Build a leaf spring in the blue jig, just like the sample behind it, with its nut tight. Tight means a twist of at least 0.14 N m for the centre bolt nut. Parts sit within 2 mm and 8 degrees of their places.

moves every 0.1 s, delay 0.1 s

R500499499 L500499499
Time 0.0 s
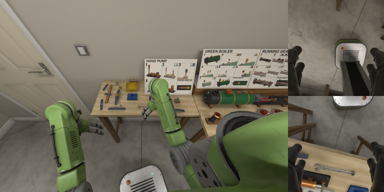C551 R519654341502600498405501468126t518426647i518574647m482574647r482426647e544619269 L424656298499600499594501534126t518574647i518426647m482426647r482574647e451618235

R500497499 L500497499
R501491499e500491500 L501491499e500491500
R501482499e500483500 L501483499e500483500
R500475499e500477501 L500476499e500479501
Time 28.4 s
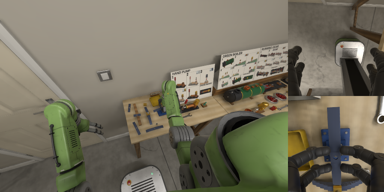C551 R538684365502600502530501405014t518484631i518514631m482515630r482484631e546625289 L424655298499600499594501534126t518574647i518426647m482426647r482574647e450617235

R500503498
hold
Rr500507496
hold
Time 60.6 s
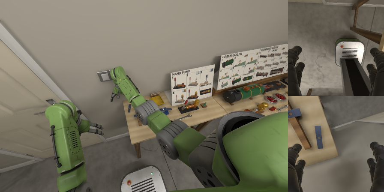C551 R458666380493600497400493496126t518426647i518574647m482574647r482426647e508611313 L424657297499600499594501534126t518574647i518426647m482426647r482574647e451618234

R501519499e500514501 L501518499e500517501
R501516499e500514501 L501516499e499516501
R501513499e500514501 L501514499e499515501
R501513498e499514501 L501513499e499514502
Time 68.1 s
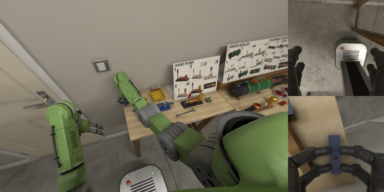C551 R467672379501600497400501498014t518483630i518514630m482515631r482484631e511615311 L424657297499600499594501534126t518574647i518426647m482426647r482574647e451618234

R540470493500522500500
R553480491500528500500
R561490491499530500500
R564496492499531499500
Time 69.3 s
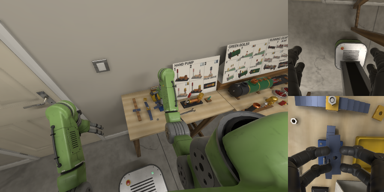C551 R542661368497600498466501594014t518483630i518514630m482514631r482484631e544627295 L424657298499600499594501534126t518574647i518426647m482426647r482574647e450618234

R517507496499504499500
R508505497r500507496
hold
hold
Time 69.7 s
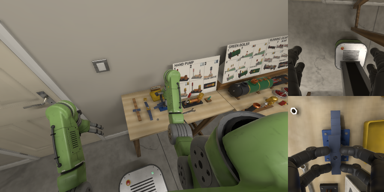C551 R547663367498600498469502595014t518483630i518514630m482515631r482484631e546628294 L424657298499600499594501534126t518574647i518426647m482426647r482574647e451618234

hold
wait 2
R499499499
hold
hold
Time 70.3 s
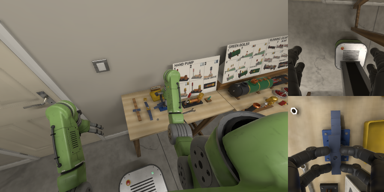C551 R546663367498600498469502595014t518483630i518514630m482515631r482484631e546628294 L424657298499600499594501534126t518574647i518426647m482426647r482574647e451618234

hold
R501501500500501500500
R501503501500502500500
R501503501
R501503499e500501500
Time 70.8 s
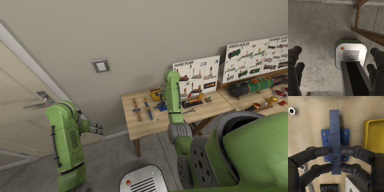C551 R547664368498600497471502596014t518483630i518514630m482515631r482484631e546629295 L424657298499600499594501534126t518574647i518426647m482426647r482574647e451618234

R500503499t500501500e500500499
R500503498e500500499
Re500500499
hold
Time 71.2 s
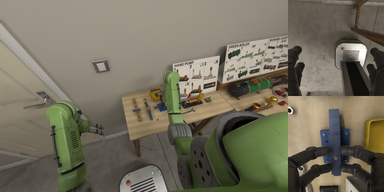C551 R547666368498600497471502596014t518483630i518514630m482515631r482484631e546629294 L424657298499600499594501534126t518574647i518426647m482426647r482574647e451619234

hold
R500503499
R500506500
R500507499
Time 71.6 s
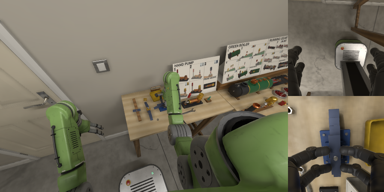C551 R547668368498600497471502596014t518483630i518514630m482515631r482484631e546631294 L424657298499600499594501534126t518574647i518426647m482426647r482574647e451619234

R500506499
R501505499
R501504499
hold
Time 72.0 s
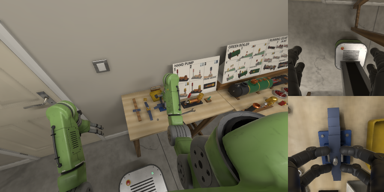C551 R547670368498600497471502596014t518483630i518514630m482515631r482484631e546632294 L424657298499600499594501534126t518574647i518426647m482426647r482574647e451619234

Rr500507496
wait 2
Ri500498499m500498499r500504498
R500500499t500501500i500499500m500499500r500501500
R500499499t500499500i500501500m500501500r500499500
Rt500498500i500502500m500502500r500498500e500497500
R500498499t500497500i500503500m500503500r500497500
R499495499t500496500i500504500m500504500r500496500
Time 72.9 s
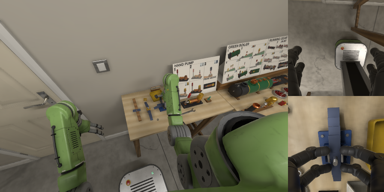C551 R547671368498600497470502596017t518482630i518515630m482516631r482483631e546632293 L424658298499600499594501534126t518574647i518426647m482426647r482574647e451619234

R499486499t500495500i500507500m500507500r500494500
R496477499500501500500
R478480496500502500500i500505500
R458489492500503500500
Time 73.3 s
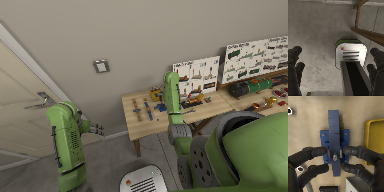C551 R545664368498600498472502596028t518477630i518521630m482522631r482478631e544628294 L424658298499600499594501534126t518574647i518426647m482426647r482574647e451619234

R444498489500503500500
R438503488500503500500
R438504487500504500500
R440503486500504501500
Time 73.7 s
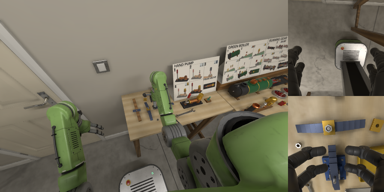C551 R520664363499600498476502597030t518476630i518523630m482523631r482477631e536629293 L424658298499600499594501534126t518574647i518426647m482426647r482574647e451619234

R445503487500503501500
R453504489500503501500
R464504491
R475504494
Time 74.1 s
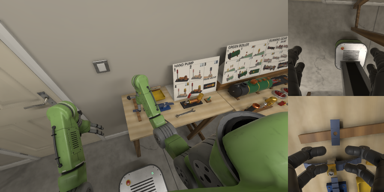C551 R498666357499600498481502598030t518476630i518523630m482523631r482477631e527631294 L424658298499600499594501534126t518574647i518426647m482426647r482574647e451619234

R487503497
hold
Re504485494
hold
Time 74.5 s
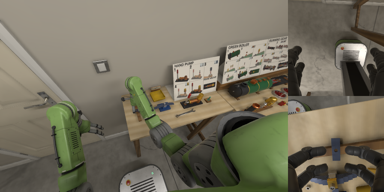C551 R493667356498600498481502598030t518476630i518523630m482523631r482477631e526632294 L424658298499600499594501534126t518574647i518426647m482426647r482574647e451619234

hold
hold
R502510499
R503520499500499500500
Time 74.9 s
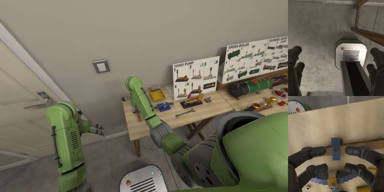C551 R493668356498600498481502598030t518476630i518523630m482523631r482477631e526633294 L424658298499600499594501534126t518574647i518426647m482426647r482574647e451619234

R502521499e503510496
R501517499e503506496
R501510499
hold
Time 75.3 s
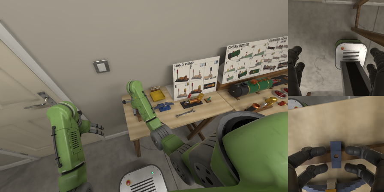C551 R493676356498600497480502598030t518476630i518523630m482523631r482477630e527636292 L424658298499600499594501534126t518574647i518426647m482426647r482574647e451619234

hold
hold
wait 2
R500501499t500506500i500495500m500495500r500504501
hold
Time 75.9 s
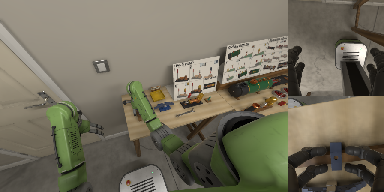C551 R493676356498600498480502598029t518478630i518523630m482522631r482477630e527636293 L424658298499600499594501534126t518574647i518426647m482426647r482574647e451619234

Rt500505500i500495500m500495500r500504501
Rt500503500i500495500m500495500r500504501
Ri500495500m500495500r500505501
Rt500502500i500495500m500495500
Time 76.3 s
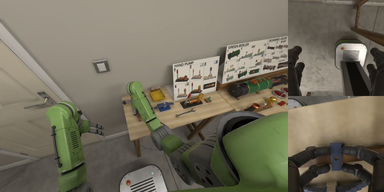C551 R493676356498600498480502598017t518483631i518516631m482516631r482483630e527636293 L424658298499600499594501534126t518574647i518426647m482426647r482574647e451619234

Rt500503500i500498500m500495500r500504501
Rt500500499i500498499m500498499r500502499
Rt500502498i500495497m500495496r500505497
hold
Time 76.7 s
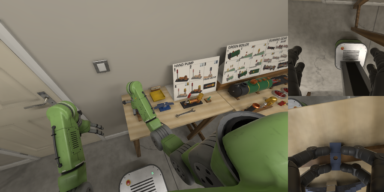C551 R493676357498600498480502598015t518484630i518515630m482514631r482484630e527636293 L424658298499600499594501534126t518574647i518426647m482426647r482574647e451619234

Rm500495497
Rm500496498
R501498499
R502494499
R505485500501499501500
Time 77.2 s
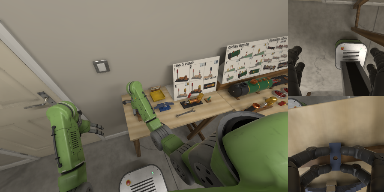C551 R493676356498600498480502598014t518484630i518514630m482514630r482484630e527636293 L424658298499600499594501534126t518574647i518426647m482426647r482574647e451619234

R511477501
R529477504500498500500
R548481507499497499500
R559488510499496499500
